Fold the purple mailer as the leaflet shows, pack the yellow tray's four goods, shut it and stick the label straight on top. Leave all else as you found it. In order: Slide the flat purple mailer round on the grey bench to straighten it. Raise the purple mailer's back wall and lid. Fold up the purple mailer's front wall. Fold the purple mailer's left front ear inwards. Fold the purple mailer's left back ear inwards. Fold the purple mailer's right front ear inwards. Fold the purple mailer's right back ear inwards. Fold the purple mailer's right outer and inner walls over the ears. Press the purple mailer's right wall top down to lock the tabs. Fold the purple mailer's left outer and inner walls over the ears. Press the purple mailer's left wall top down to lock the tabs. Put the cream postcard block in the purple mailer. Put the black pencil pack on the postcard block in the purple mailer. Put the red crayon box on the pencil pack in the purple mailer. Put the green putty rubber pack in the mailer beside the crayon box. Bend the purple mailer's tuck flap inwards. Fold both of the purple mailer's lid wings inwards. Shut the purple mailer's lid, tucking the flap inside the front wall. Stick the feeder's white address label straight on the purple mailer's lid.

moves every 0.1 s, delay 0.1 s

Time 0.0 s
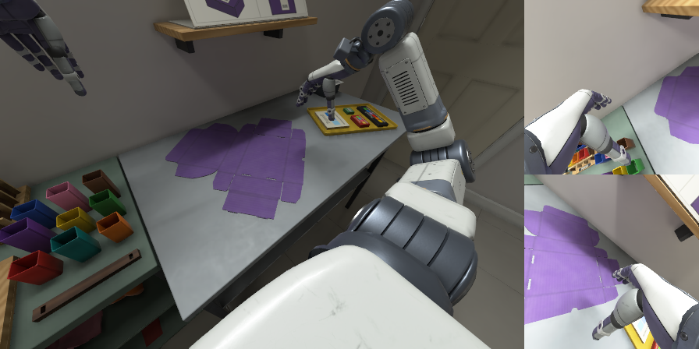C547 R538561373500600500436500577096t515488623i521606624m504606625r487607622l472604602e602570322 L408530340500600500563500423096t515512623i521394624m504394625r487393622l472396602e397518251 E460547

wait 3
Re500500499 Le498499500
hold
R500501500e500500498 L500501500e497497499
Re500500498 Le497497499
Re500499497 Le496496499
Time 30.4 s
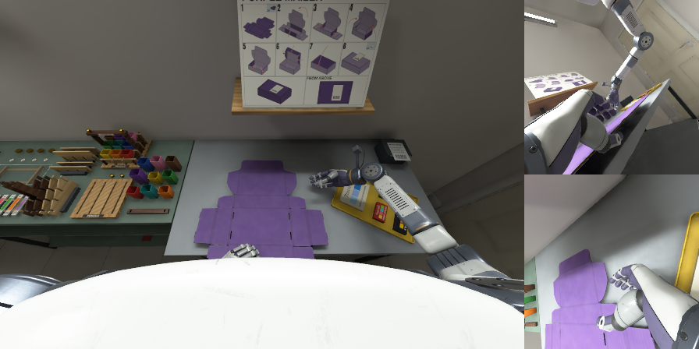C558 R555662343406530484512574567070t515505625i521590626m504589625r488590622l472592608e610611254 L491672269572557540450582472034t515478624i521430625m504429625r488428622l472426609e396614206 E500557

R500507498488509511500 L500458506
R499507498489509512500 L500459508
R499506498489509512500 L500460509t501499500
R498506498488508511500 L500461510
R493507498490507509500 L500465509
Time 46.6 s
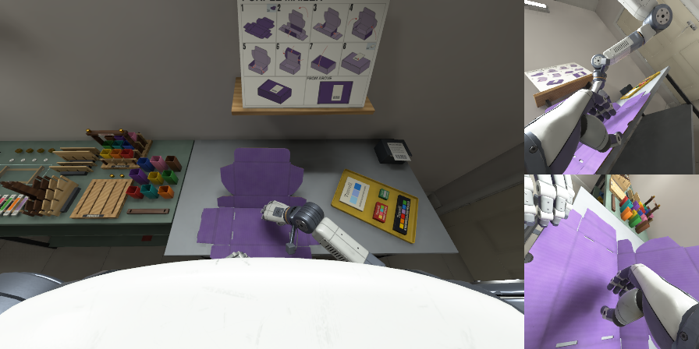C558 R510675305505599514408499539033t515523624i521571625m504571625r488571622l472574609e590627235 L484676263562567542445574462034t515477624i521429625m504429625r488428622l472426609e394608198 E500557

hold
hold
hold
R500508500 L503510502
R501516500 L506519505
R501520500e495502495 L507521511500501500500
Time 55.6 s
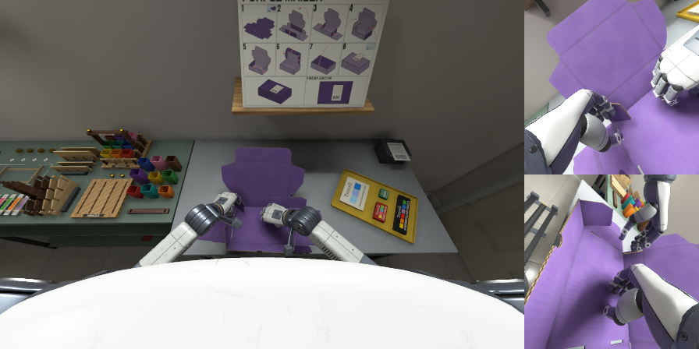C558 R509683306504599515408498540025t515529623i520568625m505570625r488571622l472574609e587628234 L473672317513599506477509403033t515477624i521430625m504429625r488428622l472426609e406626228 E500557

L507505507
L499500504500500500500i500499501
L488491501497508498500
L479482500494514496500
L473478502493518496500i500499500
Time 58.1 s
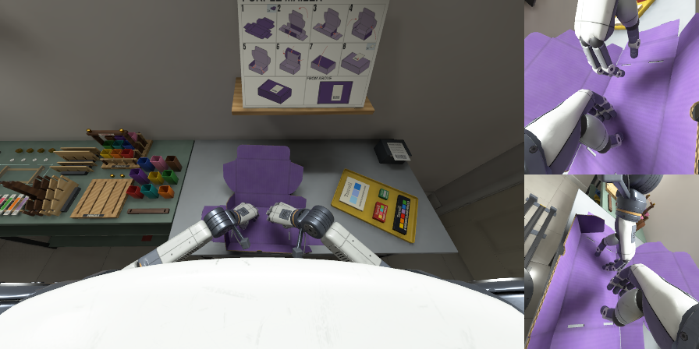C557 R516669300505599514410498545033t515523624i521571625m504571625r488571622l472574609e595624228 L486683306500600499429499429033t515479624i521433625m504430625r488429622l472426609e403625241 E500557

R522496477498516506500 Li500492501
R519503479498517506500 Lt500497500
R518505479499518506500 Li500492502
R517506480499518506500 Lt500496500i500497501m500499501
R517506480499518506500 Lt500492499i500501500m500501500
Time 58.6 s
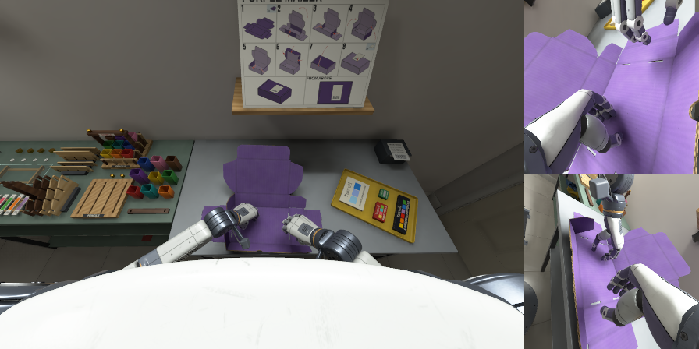C557 R528666287498599511427491568033t515523625i521571625m504571625r488571622l472574609e600614205 L486683306499600499429499429033t515478624i521432624m504430625r488429622l472426609e403625242 E500557

R518506480499518506500e484479453 Lt501487498i500503500m500502500
R517506480499517506500e481478455 Lt501488498
R516506481499516506500e480478461
R514505484499515505500 Lt501491498
R509503491499509503500 Lt500495499i500500501
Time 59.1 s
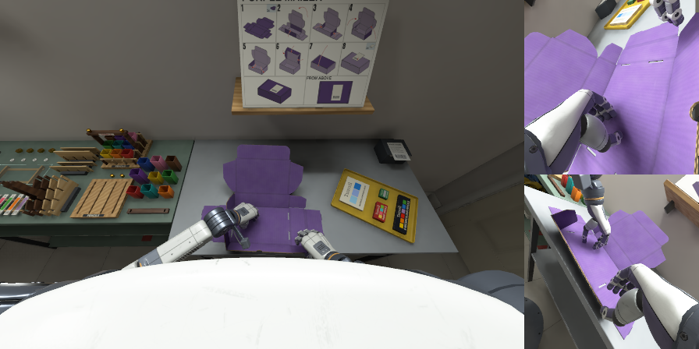C557 R536669276490599512453485587033t515523625i521571625m504571625r488571622l472574609e593603182 L486683306499600499429499429028t515475624i521433624m504431624r488428622l472426609e403625242 E500557

Lt500499500i500499501m500499501
Lt500501501i500498501
R500501501 Lt500502501i500497501m500498501
hold
R499507505501500500500 Lt500503501
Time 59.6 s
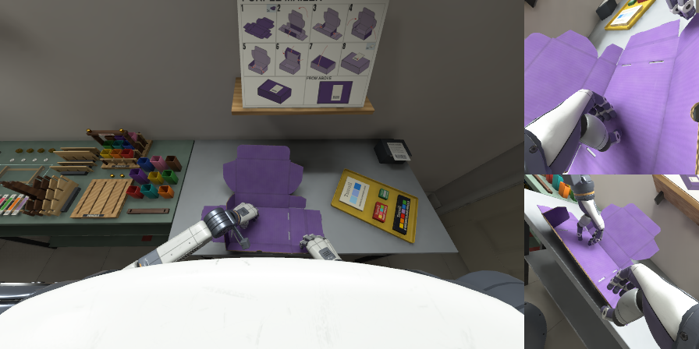C558 R538669273488599512460484590033t515523625i521571625m504571625r488571622l472574609e590599177 L486683306500600500429500429025t515472623i521434624m504432624r488429622l472426609e402625241 E500557

R498518511502500500500 Li500496501
R496521520503499499500 Lt500504501
R496514528503496499500
R493501532501492498500 Lm500498501
R489490533498488497500
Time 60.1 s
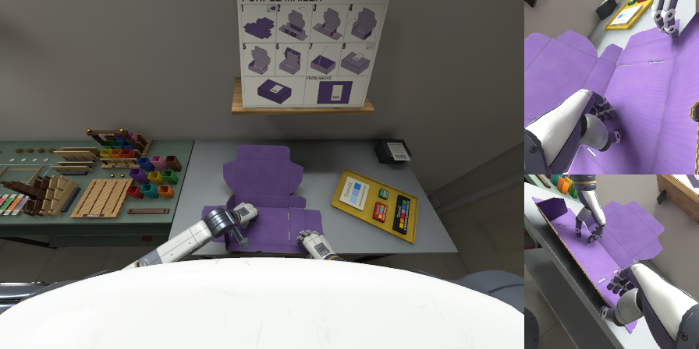C557 R537676280488598516458481589033t515523625i521571625m504571625r488571622l472574609e589606183 L486683306500600500429500429025t515472623i521433624m504432624r488429622l472426609e403625241 E500557

R481484529497486497500
R473485523497486496500
R466491514496488496500t500502499
R461496507496489496500t500503499 Lm500497501
R462503499496491496500
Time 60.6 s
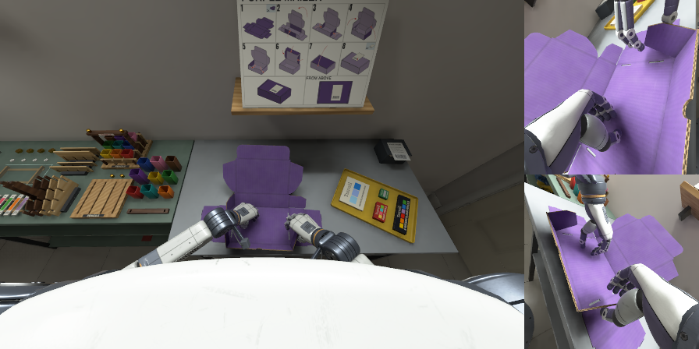C558 R528671292492599510440487579035t515521625i521571625m504571625r488571622l472574609e594618205 L486683306499600500429499429025t515472623i521434624m504432624r488429622l472426609e402625241 E500557

R466508492496492496500
R475511488496494496500
R483510489497496497500t501502500
R491507493498498499500
R498502498t502501500
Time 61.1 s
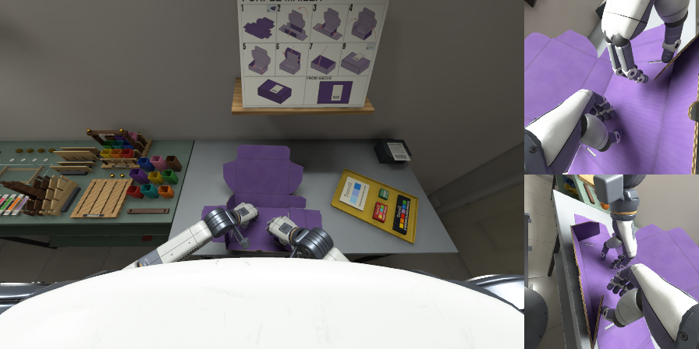C558 R512673288499600502428498570033t514523624i521571625m504571625r488571622l472574609e585625211 L486683306500600500429499429025t515472623i521434624m504432624r488429622l472426609e403625241 E500557

R507493502501502501500
R518482507503505503500t502500501
R529475508503506505500t501499501
R537473506501507505500
R540481513497508505500t500499500
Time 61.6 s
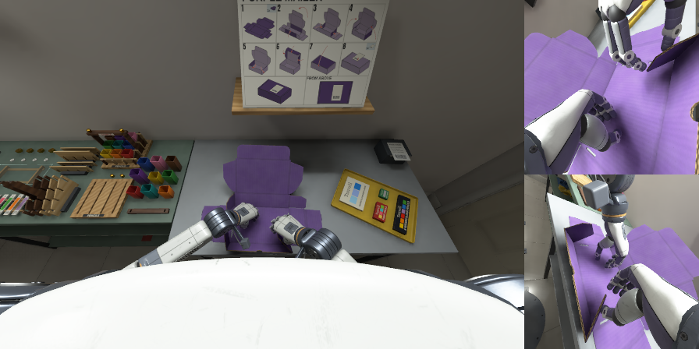C558 R517668289495600505432493573032t516524625i521571625m504571625r488571622l472574609e590621208 L486683306500600500429500429025t515472623i521433624m504432624r488429622l472426609e403625241 E500557

R539495527492508505500t499499500
R539506540488507505500
R539510546487507505500e518499541
R538511545487508504500
R537510545487508504500
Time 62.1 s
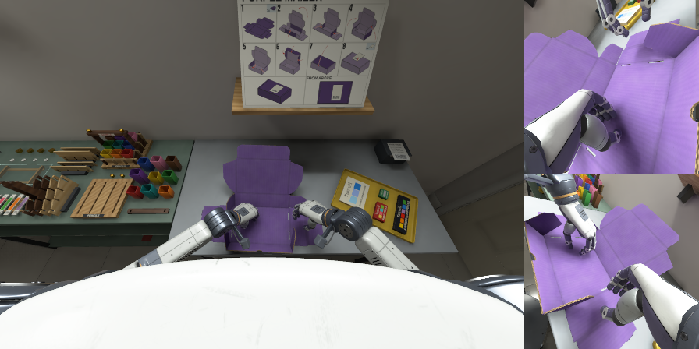C558 R537665302486599492442499582033t515523625i521571625m504571625r488571622l472574609e604616219 L486683306500600499429499429025t515472623i521434624m504432624r488429622l472426609e402625241 E500557

R532511546489506504500
R524513549491505503500
R512518547494503502500
R499522538
R489522518500501500500
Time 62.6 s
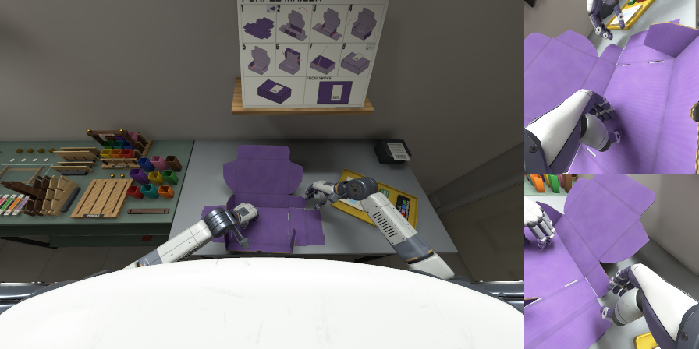C558 R552671326478595476451511586033t515523625i521571625m504571625r488571622l472574609e605618241 L486683306500600500429499429025t515472623i521434624m504432624r488429622l472426609e402625241 E500557

R485517492502502499500
R484505474503503498500
R486490469504505498500
R484482472504506498500i500499500
R476482476504507498500e487507469
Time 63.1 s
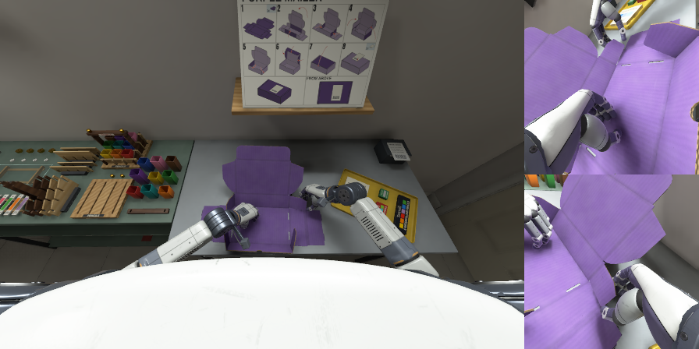C558 R545676322479596480455509589033t515523625i521572625m504571625r488571622l472574609e601621237 L486683306500600500429499429025t515472623i521434624m504432624r488429622l472426609e402625241 E500557

R468487484505509497500
R464493491505512495500
R463498498505514494500
R466503504505516494500
R470508508504516494500e447514491
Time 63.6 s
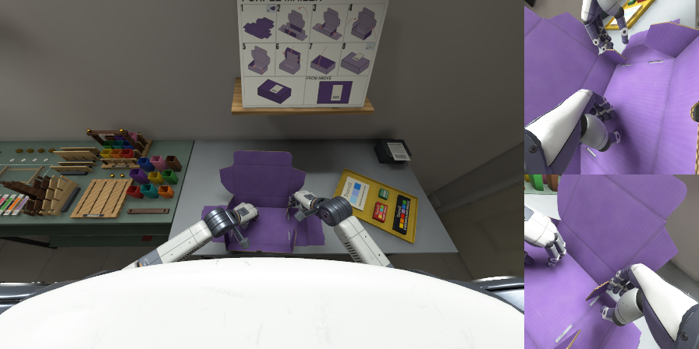C557 R530670315483598492473503596032t515523625i521570625m504571625r488571622l472574609e586628224 L486683306500600500429499429025t515472623i521434624m504432624r488429622l472426609e402625241 E500557

R474511511504516494500e453510497
R481511511503512494500
R488508509502508496500i500501500
R499501505501501499500
R509492500498493503500
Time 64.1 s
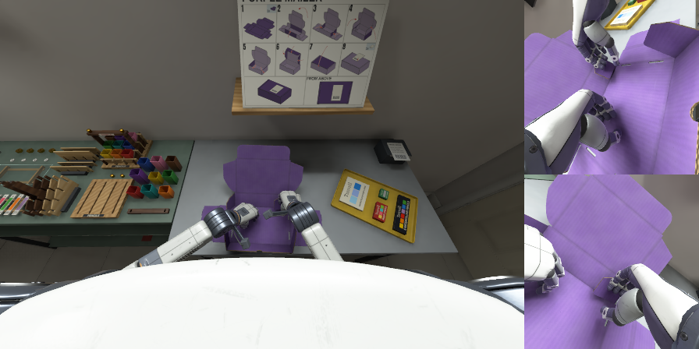C558 R519674319491600502497498600032t515523625i521570625m504571625r488571622l472574609e564633221 L486683306500600499429499429025t515472623i521433624m504432624r488429622l472426609e403625241 E500557

R520484500496487505500
R527479503495484506500i500501500
R528478506495484506500
R525480508496486505500
R519486503499487505500 L496509498
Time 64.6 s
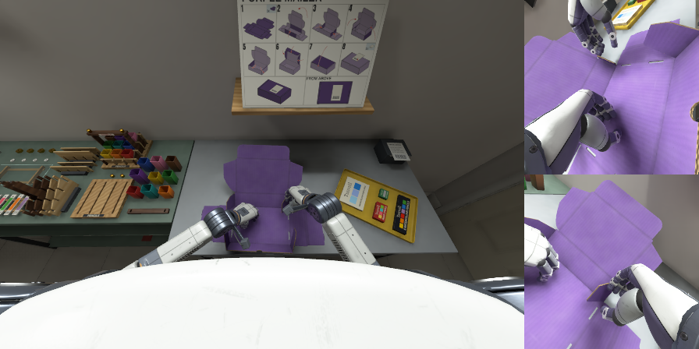C557 R527667319485599495479501598033t515523625i521571625m504571625r488571622l472574609e583629228 L486683306500600500429499429025t515472623i521433624m504432624r488429622l472426609e402625241 E500557

R514493494504487505500 L496503499
R512498486509486506500 L496494497499498502500
R511499482511486506500 L497484495500496501500
R511499481511485506500 L500478491502493500500t500502500
R511499481510485506500 L502482486503491500500i500499500
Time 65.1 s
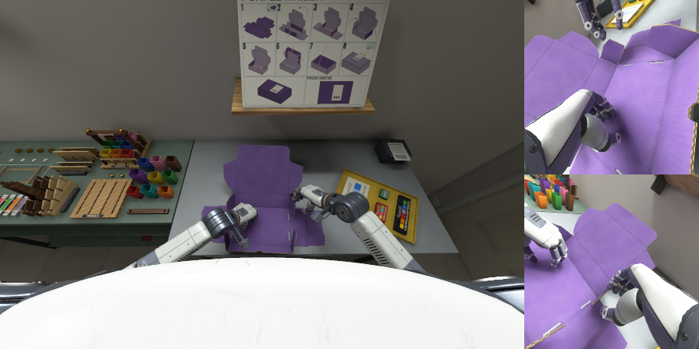C558 R536661315477597498454490588033t515523625i521571625m504571625r488571622l472574609e602619224 L485680304498600499431498427031t515475624i521430625m504429625r488429622l472426609e402624239 E500557

R512500482510485506500 L503487483503489500500
R511500482511486506500 L502489483503488500500
R511501483510486506500e533463505 L502490483503488500500
R511501483509486506500e522473501 L502491484503489500500
R511501484510486505500e508487490 L502491483503490500500
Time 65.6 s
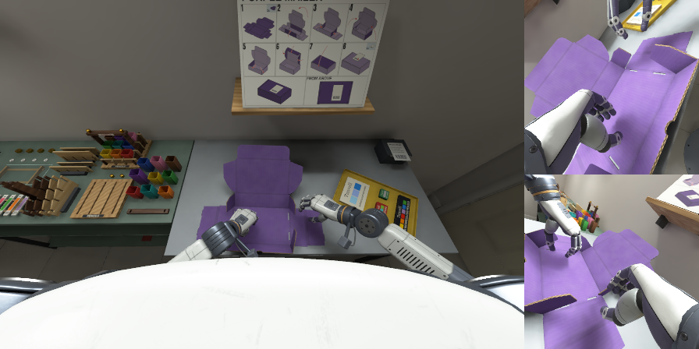C558 R541661306466594509435470569033t515523625i521571625m504571625r488571622l472574609e621601223 L486672297499600504446502416033t515477624i521429625m504429625r488428622l472426609e407626225 E500557

R511500484510486505500e494501478 L502490483503489500500
R511500483511486506500e486509473 L503489482503489500500
R513501482511485507500 L503490481504488500500
R516504483511486508500 L504492480504489500500
R522509485512487509500 L506495477503490500500
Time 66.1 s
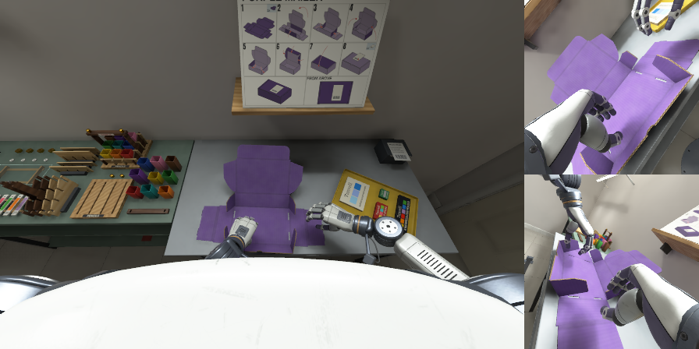C558 R548661297454587515424452544033t515523625i521571625m504571625r488571622l472574609e619600213 L487667288498600509465508407033t515477624i521429625m504429625r488429622l472426609e415625208 E500557

R528517487511490510500 L508499475502492500500
R535526491508496511500 L509504475
R536529495506500511500 L509507478
R531527497504502509500 L507507483
R521519499502501506500 L505505489
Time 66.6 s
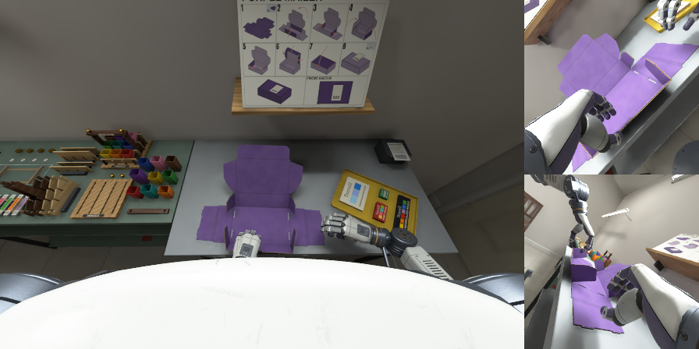C558 R562670292436573523431432525033t515523625i521571625m504571625r488571622l472574609e609609210 L491667276497599512475511404033t515477624i521429625m504429625r488429622l472426609e421620194 E500557

R510510500 L503503494
hold
hold
hold
hold
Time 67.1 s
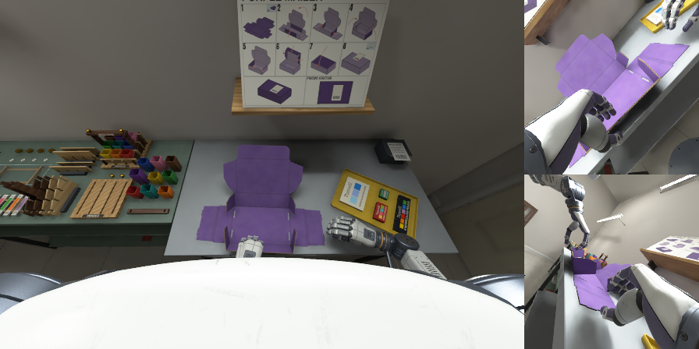C558 R568674291432569525435428524033t515523625i521571625m504571625r488571622l472574609e607612212 L492668272497599512475511404033t515477624i521429625m504429625r488429622l472426609e422619191 E500557

L500506506498500500500t500497500i500503500m500503500r500504500l500503500
L500512511497500500500t500496500i500504500m500505500r500505500l500505500
L500517514i500504500m500505500r500505500l500505500
L500518513499500500500t500497500i500504500m500505500r500505500l500505500e500508515
L500517511t500497500i500504500m500505500r500505500l500505500
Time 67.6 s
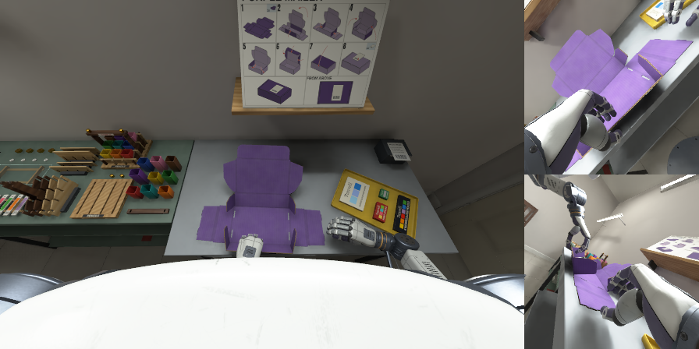C558 R568674291433570525435428524033t515523625i521571625m504571625r488571622l472574609e607612212 L492672276497599510475508404026t515474624i521433625m504434625r488433622l472431609e423621195 E500557

L500514509t500497500i500504500m500505500r500505500l500505500
R498502499 L500509505t500497500i500504500m500505500r500505500l500505500
R496504499e500501501 Lt500497500i500504500m500505500r500505500l500505500
R495506499e499502501 Lt500496500i500505500m500505500r500505500l500505500
R495507499e497503501 Li500505500m500505500r500505500l500505500
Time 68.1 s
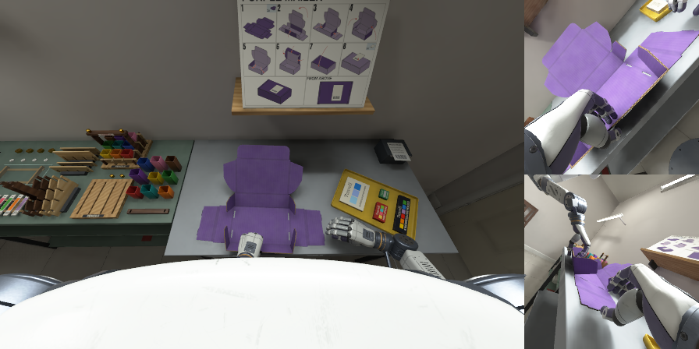C558 R567675291433570525435428524033t515523625i521571625m504571625r488571622l472574609e607612212 L492678280497600509475508404015t515470624i521439625m504441625r488441622l472439609e423624199 E500557

R495507498500501500500e496503500 Lt499496500i500505500m500505500r500505500l500505500
R495506498 Lt499501500i500501500m500505500r500505500l500505500
R496505498 Lt501489497i500506498m500502498
R496504499 L500500501499500500500t503477491i499512495m500505496
R498503500 L500497505494500500500t504469486i499516493m500507495
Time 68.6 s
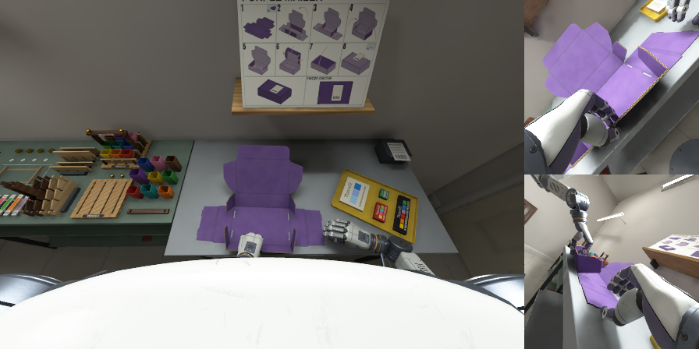C558 R564678290433569526435428525033t515523625i521571625m504571625r488571622l472574609e605614212 L492678280497600509475508404007t515467624i521443625m504447626r488448622l472446609e423624199 E500557

L500494509488500501500t503476489i499516493m501508496
L501492511485500501500i499517493m501509496r500501500l500501500
L502490511485500501500t502478490i499518492m501509496r500502500l500502500
L501489510485500501500t502477489m500509496e508513531
L501487509485500500500t502476489m500509496r500502500l501502500e502512538
